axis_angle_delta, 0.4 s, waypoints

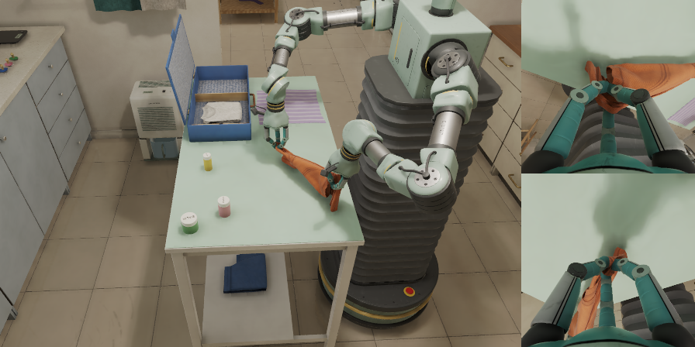R 499 -16 926, -3 5 -100, -90 -43 1, 1, tips 0 -4 147, 2 9 146, -11 2 149. L 333 225 946, 15 -21 -97, 89 -40 22, 0, tips 0 5 147, 6 -2 148, -11 -6 150. Base. Camera 616 1196 1855, -4 -75 -66, -100 5 -1

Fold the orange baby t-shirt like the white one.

right position: 0.2 -0.4 0.2; rotation: -0.77 -0.60 -0.22 1.0; gripper: 4.9; thumb: 0.0 3.1 -2.4; index: -3.1 -2.6 -3.5; middle: 4.2 -2.0 -4.0
left position: -0.3 0.2 2.1; rotation: -0.41 0.39 -0.82 0.5; gripper: 5.1; thumb: 0.0 -3.1 -2.4; index: -4.0 2.2 -4.1; middle: 4.2 2.3 -4.2
base: 0.0 0.0 0.0
